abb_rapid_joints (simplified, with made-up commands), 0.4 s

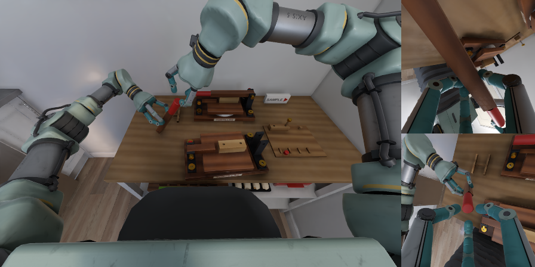R joints 108 22 -82 111 -113 84 -1, 471 54 308, 31 45 -84, -24 -82 -53, 33, tips 0 -24 145, 21 13 145, -21 13 145. L joints 74 32 -68 56 -97 127 -51, 523 151 142, -45 -71 -54, 84 -55 2, 21, tips 0 29 146, 5 -12 141, -5 -12 141. Torso joints 385. Base. Camera 104 0 555, 64 -1 -77, -1 -100 0
T_ROB_R: MoveAbsJ [108.3,22.2,-82.1,111.2,-113.0,83.8,-1.2], v10, fine, tool0;
T_ROB_R: g_MoveTo 32.8;
T_ROB_R: Set_thumb [0.0,-24.3,144.9];
T_ROB_R: Set_index [21.0,12.9,145.2];
T_ROB_R: Set_middle [-20.6,12.8,144.9];
T_ROB_L: MoveAbsJ [73.6,32.3,-68.0,55.7,-96.6,126.9,-50.8], v10, fine, tool0;
T_ROB_L: g_MoveTo 21.0;
T_ROB_L: Set_thumb [0.0,29.1,146.2];
T_ROB_L: Set_index [4.6,-12.2,141.2];
T_ROB_L: Set_middle [-5.2,-12.3,140.7];
Set_torso [384.8];
Set_base [0.0,0.0,0.0];

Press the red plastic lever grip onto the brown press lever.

T_ROB_R: MoveAbsJ [109.2,23.8,-82.4,111.9,-111.2,85.7,-2.1], v20, fine, tool0;
T_ROB_R: g_MoveTo 39.7;
T_ROB_R: Set_thumb [0.0,-28.2,146.8];
T_ROB_R: Set_index [24.0,13.8,146.8];
T_ROB_R: Set_middle [-24.3,14.1,146.2];
T_ROB_L: MoveAbsJ [74.3,32.9,-67.4,57.2,-96.3,126.9,-49.5], v20, fine, tool0;
T_ROB_L: g_MoveTo 20.6;
T_ROB_L: Set_thumb [0.0,-11.4,122.4];
T_ROB_L: Set_index [-20.1,11.5,112.9];
T_ROB_L: Set_middle [18.2,10.5,115.5];
Set_base [0.0,-0.1,0.0];
